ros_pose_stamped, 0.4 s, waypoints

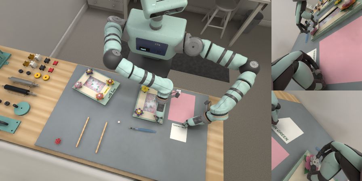R 489 139 46, 0 0 -100, 100 0 0, 12, tips 14 21 91, 15 55 92, 6 36 55. L 477 319 10, 0 0 -100, -50 87 0, 7, tips 15 -23 91, 15 -49 92, 5 -37 62. Base. Camera 814 55 911, -46 -8 -88, -25 97 4
right_pose: {position: {x: 0.4885, y: 0.1389, z: 0.0455}, orientation: {x: -0.707, y: -0.708, z: 0.002, w: 0.001}}
right_gripper: {position: 0.0125}
right_thumb: {thumb_x: 0.0144, thumb_y: 0.0208, thumb_z: 0.0911}
right_index: {index_x: 0.0148, index_y: 0.0553, index_z: 0.0917}
right_middle: {middle_x: 0.0057, middle_y: 0.0364, middle_z: 0.0554}
left_pose: {position: {x: 0.4771, y: 0.3192, z: 0.0102}, orientation: {x: 0.258, y: -0.966, z: -0.001, w: 0.000}}
left_gripper: {position: 0.0068}
left_thumb: {thumb_x: 0.0145, thumb_y: -0.0234, thumb_z: 0.0911}
left_index: {index_x: 0.0155, index_y: -0.0490, index_z: 0.0922}
left_middle: {middle_x: 0.0054, middle_y: -0.0366, middle_z: 0.0619}
base: {forward: 0.0000, left: 0.0000, turn_left: 0.000}

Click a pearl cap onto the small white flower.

right_pose: {position: {x: 0.4885, y: 0.1388, z: 0.0455}, orientation: {x: -0.705, y: -0.709, z: 0.001, w: 0.003}}
right_gripper: {position: 0.0000}
right_thumb: {thumb_x: 0.0144, thumb_y: 0.0231, thumb_z: 0.0895}
right_index: {index_x: 0.0155, index_y: 0.0505, index_z: 0.0897}
right_middle: {middle_x: 0.0057, middle_y: 0.0364, middle_z: 0.0553}
left_pose: {position: {x: 0.4771, y: 0.3192, z: 0.0103}, orientation: {x: 0.258, y: -0.966, z: 0.000, w: 0.004}}
left_gripper: {position: 0.0016}
left_thumb: {thumb_x: 0.0145, thumb_y: -0.0270, thumb_z: 0.0892}
left_index: {index_x: 0.0164, index_y: -0.0435, index_z: 0.0895}
left_middle: {middle_x: 0.0054, middle_y: -0.0367, middle_z: 0.0615}
base: {forward: 0.0000, left: 0.0005, turn_left: 0.000}
